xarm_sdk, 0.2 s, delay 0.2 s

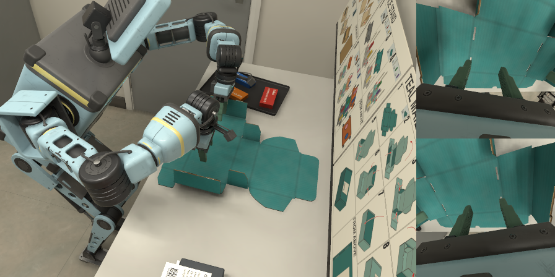R 521 -100 111, 3 22 -97, -2 -97 -22, 53. L 522 91 110, 1 -22 -98, -2 -98 22, 53. Base. Camera 702 -868 893, -17 71 -68, 96 26 4
right.set_servo_cartesian([520.8, -99.6, 110.5, -167.2, -1.4, -1.5])
right.set_gripper_position(409)
left.set_servo_cartesian([522.0, 91.5, 109.6, 167.5, -0.6, -1.2])
left.set_gripper_position(413)
base.move(0.0, 0.0, 0.0)

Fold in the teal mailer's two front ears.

right.set_servo_cartesian([432.4, -114.8, 103.6, -171.0, -3.9, -1.0])
right.set_gripper_position(502)
left.set_servo_cartesian([434.0, 112.0, 102.2, 171.4, -3.2, -1.2])
left.set_gripper_position(506)
base.move(0.0, 0.1, 0.0)
